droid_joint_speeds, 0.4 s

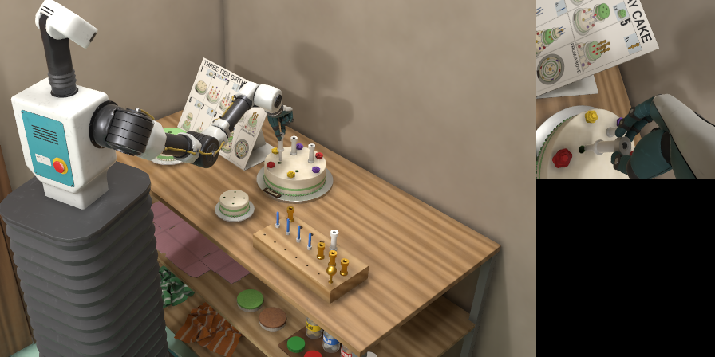R joints 49 3 57 7 -68 -26, 687 -266 201, 7 -19 -98, 94 34 0, 18, tips 15 27 124, 24 60 125, 6 62 125, -10 41 60, -22 40 55. Torso joints 446. Base. Camera -1161 -1203 1443, 73 39 -57, 47 -88 0

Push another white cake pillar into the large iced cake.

[0.05, -0.03, -0.10, -0.07, -0.02, 0.01, 0.97, 0.000, 0.000, 0.000, 0.000, 0.000, 0.000, 0.000, 0.000, 0.000, 0.000, 0.000, 0.000, 0.000, 0.000, 0.000, 0.000, 0.000, 0.000, 0.000]
